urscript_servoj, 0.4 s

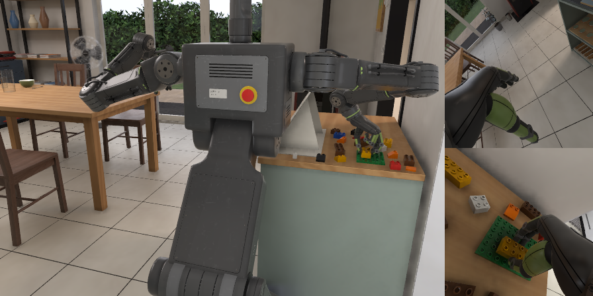R joints 81 62 -102 114 56 -104 146, 394 -382 841, 0 -1 -100, -3 -100 1, 26, tips 15 26 124, 24 67 125, 6 67 125, -10 42 56, -22 42 51. L joints -3 69 34 118 73 -90 16, 387 445 1027, 0 0 -100, -100 0 0, 96, tips 15 12 123, 21 -106 124, 4 -106 125, -13 -107 122, -28 -104 102. Torso joints 397. Base. Camera -982 -286 1265, 90 31 -31, 32 -95 0
servoj([1.4083, 1.0875, -1.7875, 1.9899, 0.9812, -1.8224, 2.5528]) # right
rq_move(186) # right
set_thumb([0.015, 0.026, 0.124]) # right
set_index([0.024, 0.067, 0.125]) # right
set_middle([0.006, 0.067, 0.125]) # right
set_ring([-0.010, 0.042, 0.056]) # right
set_little([-0.022, 0.042, 0.051]) # right
servoj([-0.0554, 1.2125, 0.5907, 2.0632, 1.2663, -1.5770, 0.2746]) # left
rq_move(0) # left
set_thumb([0.015, 0.012, 0.123]) # left
set_index([0.021, -0.106, 0.124]) # left
set_middle([0.004, -0.106, 0.125]) # left
set_ring([-0.013, -0.107, 0.122]) # left
set_little([-0.028, -0.104, 0.102]) # left
set_torso([0.397])
set_base([0.000, 0.000, 0.0000])

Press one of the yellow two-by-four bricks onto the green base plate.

servoj([1.3774, 1.0761, -1.7978, 1.9746, 0.9619, -1.7978, 2.5677]) # right
rq_move(228) # right
set_thumb([0.021, 0.068, 0.105]) # right
set_index([0.020, 0.044, 0.117]) # right
set_middle([0.005, 0.047, 0.117]) # right
set_ring([-0.011, 0.042, 0.056]) # right
set_little([-0.021, 0.041, 0.051]) # right
servoj([-0.0534, 1.2162, 0.5865, 2.0626, 1.2674, -1.5751, 0.2773]) # left
set_base([0.000, 0.000, 0.0001])
